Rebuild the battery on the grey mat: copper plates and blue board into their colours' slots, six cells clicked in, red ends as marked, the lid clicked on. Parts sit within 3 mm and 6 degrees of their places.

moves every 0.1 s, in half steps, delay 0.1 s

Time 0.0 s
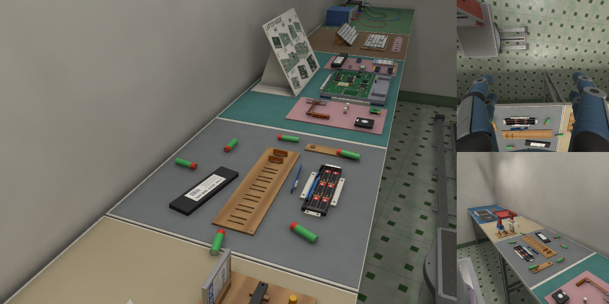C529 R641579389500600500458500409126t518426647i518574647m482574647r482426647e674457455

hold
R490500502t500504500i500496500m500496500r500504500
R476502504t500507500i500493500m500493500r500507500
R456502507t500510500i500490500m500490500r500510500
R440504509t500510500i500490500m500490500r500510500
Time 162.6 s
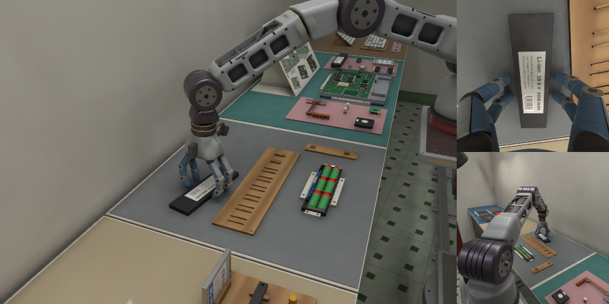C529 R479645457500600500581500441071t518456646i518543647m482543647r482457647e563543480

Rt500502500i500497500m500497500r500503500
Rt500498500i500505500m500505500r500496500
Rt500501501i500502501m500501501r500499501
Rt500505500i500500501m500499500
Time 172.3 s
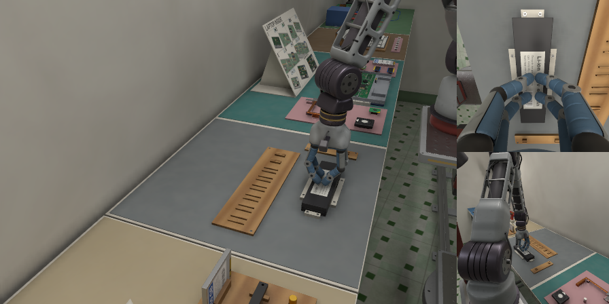C529 R553639457500600500408500540000t519495647i518511647m482510647r482491647e599496478

R500516500t500502499i500498499m500498499r500501499
R500518500t500510495i500486493m500486493r500513494
R500526500t500523486i500469480m500470480r500530480
R500528500t500533476i500456464m500457464r500543464
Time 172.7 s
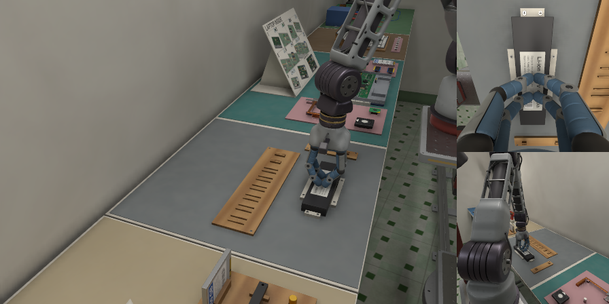C529 R553640457499600499408500540000t518495647i518508646m482506646r482494646e598496477

R498532502t500533476i500456463m500457463r500543463
R498534502i500456464m500457465r500543465
Rr500542465
hold
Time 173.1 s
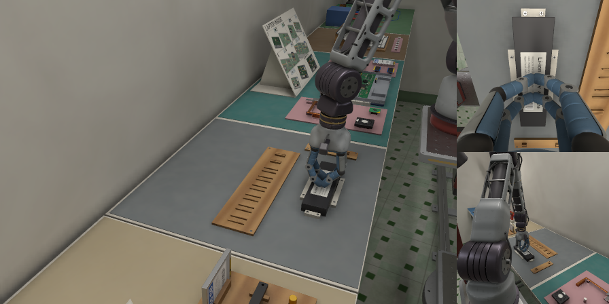C529 R553641457499600499408500539000t518498645i518506645m482504644r482496644e598497477

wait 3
R498518502
R500500502t500531478i500457466m500458466r500542466
R500472502t500519487i500469479m500470479r500530479
R504442504t500495498i500496495m500498496r500502496
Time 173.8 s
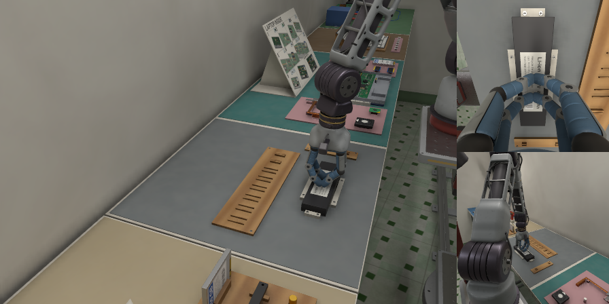C529 R553640457500600499408500540000t518498645i518506645m482504645r482496645e598496477

R515426507t500477502i500519501m500521502r500479502
R525428512t500477502i500522502m500523502r500477502
R534428515
R534432515
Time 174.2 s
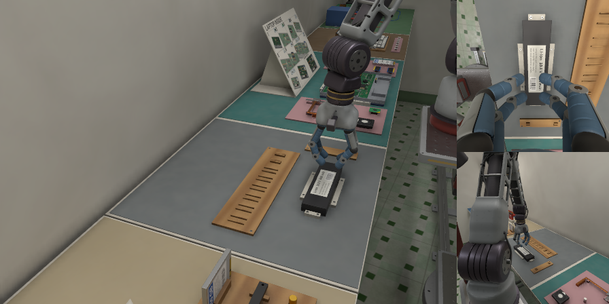C529 R557625459499600500408500540030t518476647i518522646m482522646r482478646e608488482

R527448513
R517468508
R508486503
R502494500
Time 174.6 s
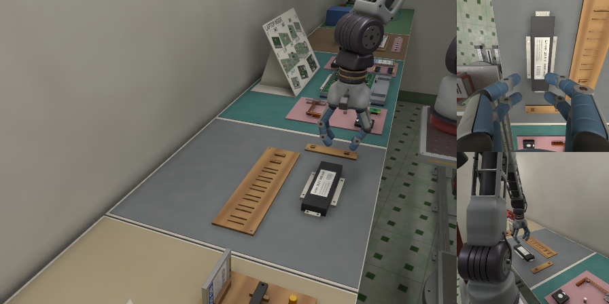C529 R562615461499600500408500540039t518472647i518527646m482528647r482472646e619482487

R500500500
hold
hold
hold
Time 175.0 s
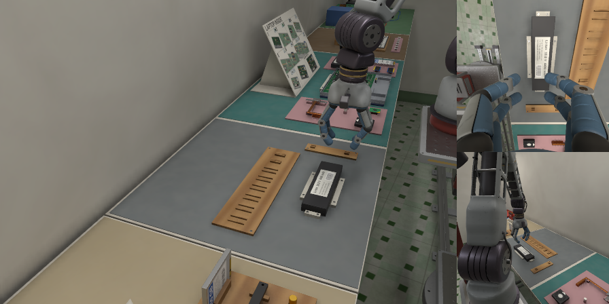C529 R562615461500600500408500540039t518472647i518527646m482528647r482472646e620481487

hold
hold
hold
hold
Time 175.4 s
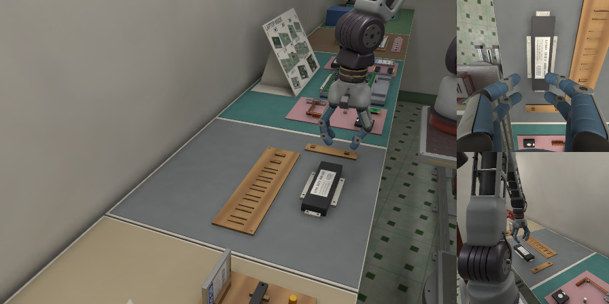C529 R562615461500600500408500540039t518472647i518527646m482528647r482472646e620481487

done
